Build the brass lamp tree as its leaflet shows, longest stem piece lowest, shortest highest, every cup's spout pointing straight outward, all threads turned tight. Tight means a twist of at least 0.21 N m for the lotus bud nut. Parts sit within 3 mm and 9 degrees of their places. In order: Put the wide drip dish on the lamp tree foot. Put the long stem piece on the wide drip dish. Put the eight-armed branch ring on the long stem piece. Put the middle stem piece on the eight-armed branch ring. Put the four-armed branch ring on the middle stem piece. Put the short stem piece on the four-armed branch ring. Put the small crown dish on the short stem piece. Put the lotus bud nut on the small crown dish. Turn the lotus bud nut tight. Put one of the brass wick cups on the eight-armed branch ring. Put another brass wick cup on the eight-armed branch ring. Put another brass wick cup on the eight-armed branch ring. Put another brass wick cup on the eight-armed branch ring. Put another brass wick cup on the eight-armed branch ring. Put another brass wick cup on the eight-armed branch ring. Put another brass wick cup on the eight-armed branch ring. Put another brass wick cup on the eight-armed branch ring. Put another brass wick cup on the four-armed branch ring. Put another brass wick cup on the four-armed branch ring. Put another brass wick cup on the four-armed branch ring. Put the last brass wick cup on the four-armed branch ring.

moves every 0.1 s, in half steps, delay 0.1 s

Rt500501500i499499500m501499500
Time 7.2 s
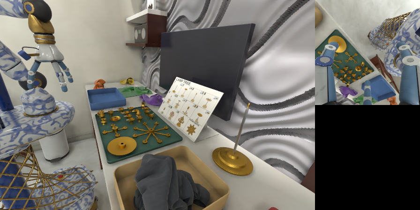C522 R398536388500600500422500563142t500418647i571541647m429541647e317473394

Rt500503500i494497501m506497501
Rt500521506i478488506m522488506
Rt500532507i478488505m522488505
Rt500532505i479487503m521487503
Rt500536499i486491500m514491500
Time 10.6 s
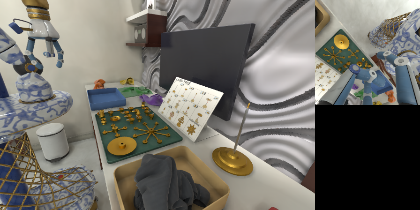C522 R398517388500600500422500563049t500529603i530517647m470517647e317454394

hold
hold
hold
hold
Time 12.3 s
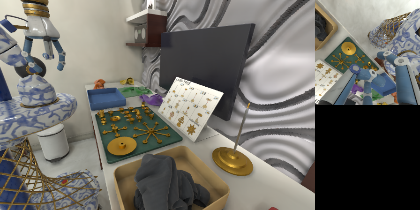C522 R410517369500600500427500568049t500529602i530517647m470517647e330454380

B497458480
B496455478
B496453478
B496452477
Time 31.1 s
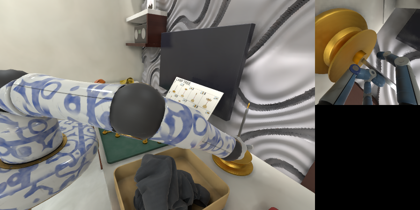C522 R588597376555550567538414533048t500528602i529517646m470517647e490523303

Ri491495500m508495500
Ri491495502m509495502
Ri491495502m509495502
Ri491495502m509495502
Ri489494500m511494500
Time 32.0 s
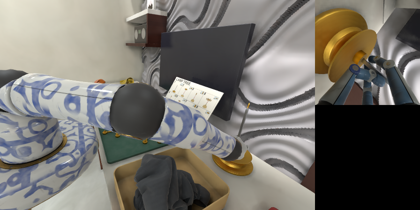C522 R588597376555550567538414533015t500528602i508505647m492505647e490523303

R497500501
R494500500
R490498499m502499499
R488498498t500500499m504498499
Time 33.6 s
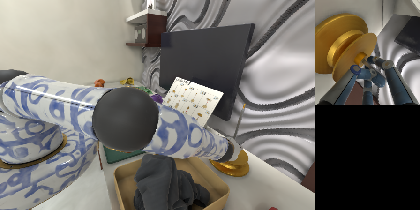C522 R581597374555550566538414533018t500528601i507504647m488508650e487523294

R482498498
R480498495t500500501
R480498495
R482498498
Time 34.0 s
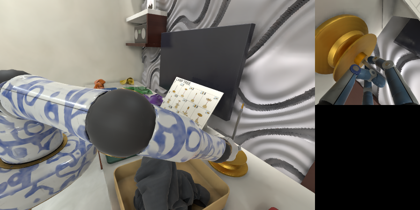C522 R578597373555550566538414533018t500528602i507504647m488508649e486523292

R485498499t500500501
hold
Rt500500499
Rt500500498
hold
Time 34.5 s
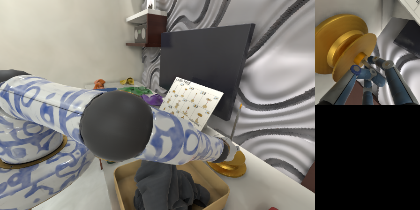C522 R577597373555550566538414533018t500528601i507504647m488508649e485523291

hold
Rt500500501
hold
Rt500500502
R490500499500498500500t500500501
R488500498500494500500
R486498497502490501500
R484498497502488501500t500500499
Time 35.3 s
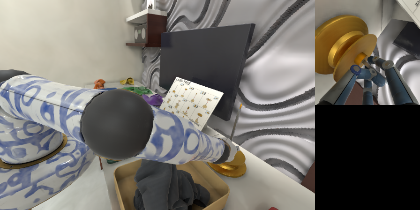C522 R577597373553550569537414535019t500528602i507504647m486509650e485522292

R482498496500488500500t500500498e501484504
R484498498500488500500
R485498499500492500500
R488498498500496500500t500500501
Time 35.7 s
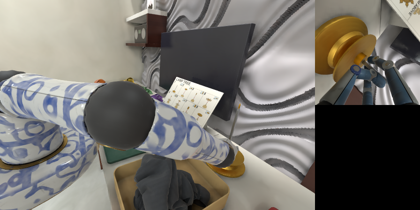C522 R575597373548550572534414537020t500528600i507504647m485508650e486520293

hold
Rt500500502
hold
hold
Ri509505500m490506500
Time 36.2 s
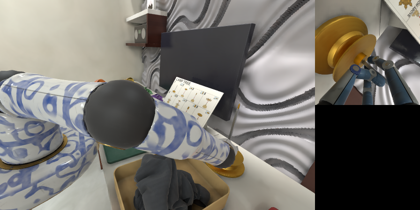C522 R575597373547550573534414537020t500528603i507504647m485508650e486520293

Rt500500499m491505499
Rt500500498i509505499m491505498
Ri510505499m490506499
Ri511506500
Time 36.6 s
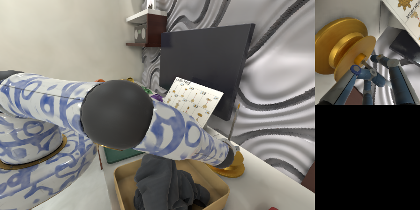C522 R574597372547550573534414537035t500528601i517510646m475514649e485520292

Rt500500501i513507501m496503500
Rm499501499
Ri505503500m500500498
Rt500500501
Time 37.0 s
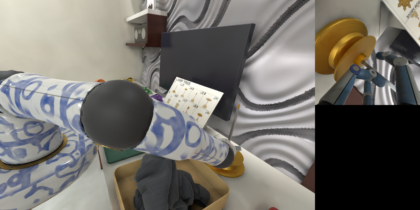C522 R574597372547550573534414537047t500528602i529517647m471517648e485520292

hold
R500500500
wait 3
R492480487494498504500
R480458472487496508500
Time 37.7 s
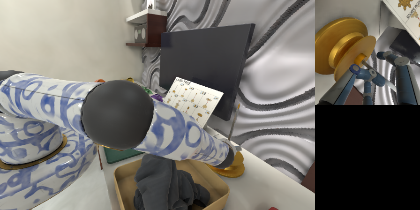C522 R573595371546552572535415539048t500528603i529517647m471517647e485516293

R469438457480488508500
R459426447478476507500e474392514
R444414450483468507500e460414488
R426408457490466505500e445432463
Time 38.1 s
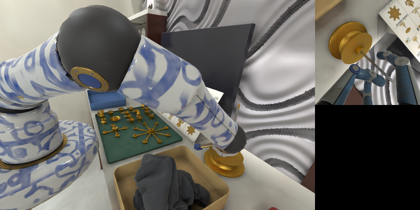C522 R563580361533563570531423555048t500528603i529517646m471517647e479495293

R413404469492468504500e439434463
R409404489493468502500e438426482
R402408506495470502500
R400412517495474502500
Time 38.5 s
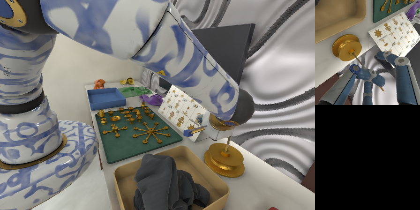C522 R543560358517567572518426565048t500528603i529517646m471517647e465479288

R398416525495476502500
R397420533495476502500e432428524
R396424541497476503500e433432533
R396428548497476501500e430438536
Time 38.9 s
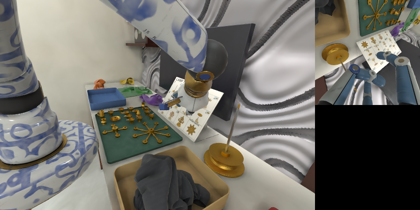C522 R520543364505571571507429570048t500528603i529517646m471517647e449462293

R394434553497478501500e428442542
R394438558497478501500
R392444563496478501500
R393452568496478501500
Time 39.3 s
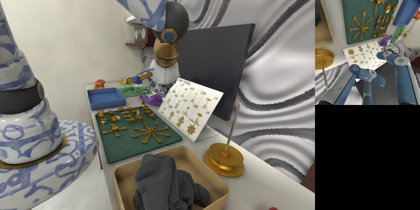C522 R497529376495573568495432573048t500528603i529517646m471517647e431450304

R392462572497476501500
R390470575497474503500
R391480578497474501500
R392492582498472499500
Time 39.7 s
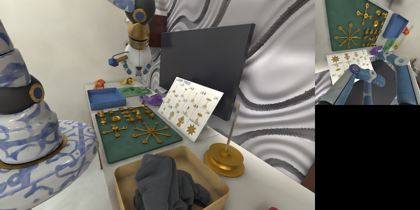C522 R473523392485576563482435574048t500528603i529517646m471517647e420446309

R395508586502470501500
R399524587505468504500
R408542586505466504500e512486579
R413558582505466504500e494484625
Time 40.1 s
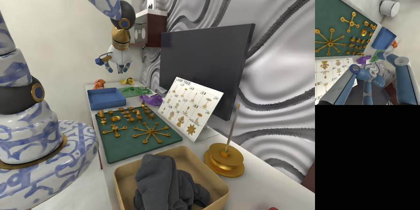C522 R451528410470576558466435567048t500528603i529517646m471517647e422444319

R420570580505464504500
R429578579506464502500
R438588580506466502500
R443598575507464505500
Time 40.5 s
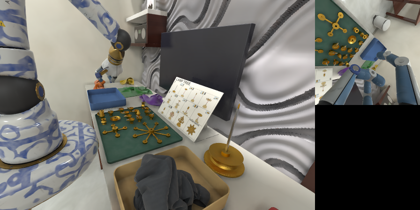C522 R432548430452573548449432553048t500528603i529517646m471517647e411448361

R449604571507464505500e490580654
R450606569505466504500e497588633
R452608570505466504500e503594616
R455608567505468504500e509600601
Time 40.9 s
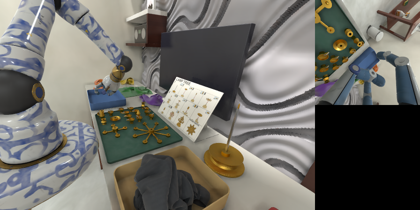C522 R422568443439571537440429537048t500528603i529517646m471517647e410467392

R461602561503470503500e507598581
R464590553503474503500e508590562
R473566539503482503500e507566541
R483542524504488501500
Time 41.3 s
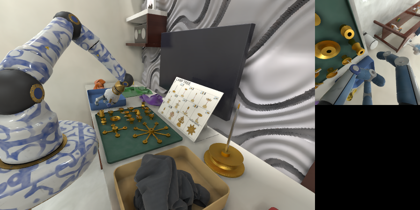C522 R414587454431568524436427524048t500528603i529517646m471517647e412486406

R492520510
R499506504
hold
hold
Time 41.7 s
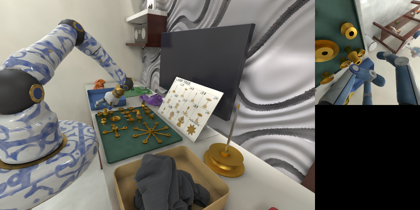C522 R413590455431568524436427522048t500528603i529517646m471517647e412488407

hold
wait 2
R504500508
R507502517
R510508525
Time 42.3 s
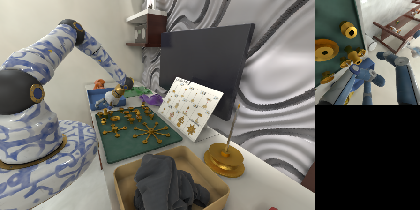C522 R414590456431568524436427522048t500528603i529517646m471517647e413489408

R513514528
R511528523
R506538513
R502538505e502532513
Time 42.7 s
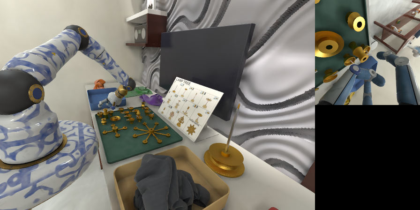C522 R416594462430568524436427522048t500528603i529517646m471517647e416496410

R502534501
R501524498
R501512498
R501506498498500499500
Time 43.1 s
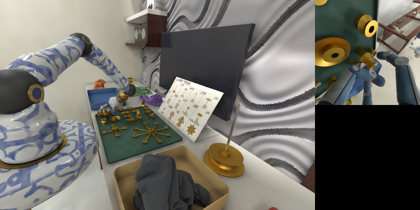C522 R416601462431568524436427522048t500528603i529517646m471517647e416500412

R500502500
hold
hold
Ri491495500m508496500
Ri490494502m511494501
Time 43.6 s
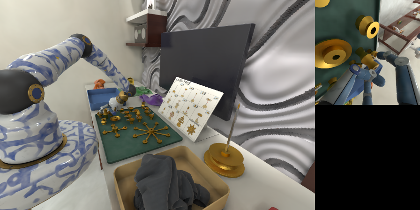C522 R416601462431568523436427523048t500528603i529517647m471517647e416500412

Ri490494501m511494500
Ri490494499m511494499
Rm507496499
Rm506496499
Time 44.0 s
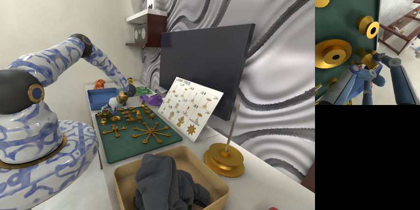C522 R416601462431568523436427523030t500528603i517510647m483510648e416500412

Ri493496499m509495498
Ri490495497m512494496
Ri486494496m514492494
Ri484494493m516492491
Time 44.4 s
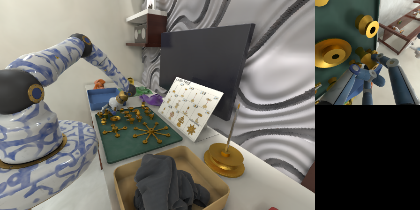C522 R416601462431568523436427523027t500528603i516508648m484508648e416500412

Ri482494492m517493491
Ri482495491m518494491
R501500498
R503484499
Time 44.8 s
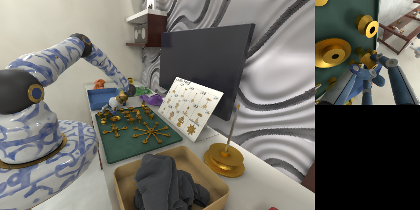C522 R416601462431568523436427523026t500528603i515507648m484507648e416500412

R506464496500502500500
R522444485500508500500
R544434471500512500500e508448477
R568434458500518500500e518450474
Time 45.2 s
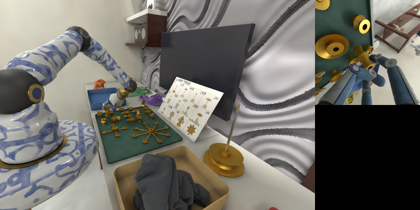C522 R422590459432568527437427526022t500528603i513505647m487503646e417491408

R587440448500524500500e530450470
R593446442499528502500e539456469
R596452441499530502500e540462470
R597456441500528500500e540468470
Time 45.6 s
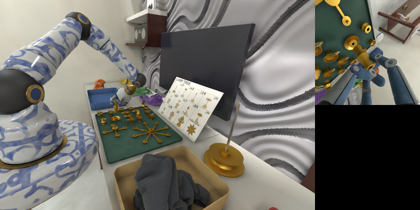C522 R442578447439568541444427539022t500528603i513505647m487503646e424481402

R596456441500528500500e542472471
R596456439500528500500e540474470
R596458441500528500500e540480472
R596458441499528502500e540482470
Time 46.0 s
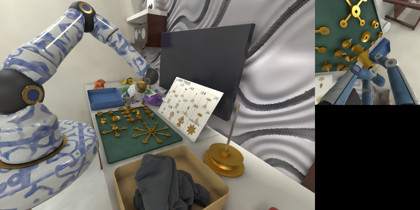C522 R466568433451568555455427551021t500528603i513505647m487503646e433475395

R597458441498530499500e540484470
R597458441498530499500e538486471
R595458443500528500500e540490472
R595458443500528500500e540494472
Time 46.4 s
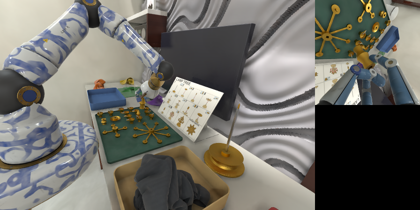C522 R485560422463568563466427559022t500528603i513505647m487503646e442472388

R595458443500530500500e538496471
R593456442500530500500e539496469
R595456443501530498500e541498470
R595458443501530498500e540502472
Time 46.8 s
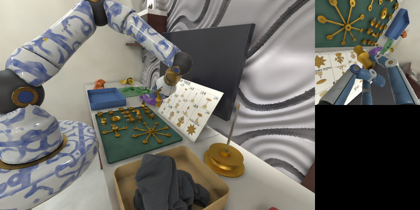C522 R507550410478568569480427565021t500528603i513505647m487503646e451471382

R595458443502530501500e540506470
R595458443500530500500e541508468
R595458443501530498500e539508469
R594458444501530498500e539510467
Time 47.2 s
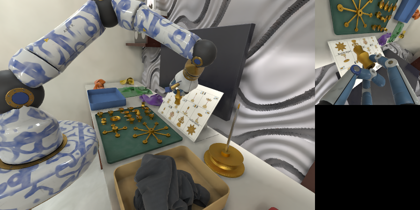C522 R529541398493568573495427568021t500528603i513505647m487503646e460473375

R594458444501530498500e540512465
R594460444501530498500e540514465
R594460444501530498500e541516462
R596460445503532499500e542520460
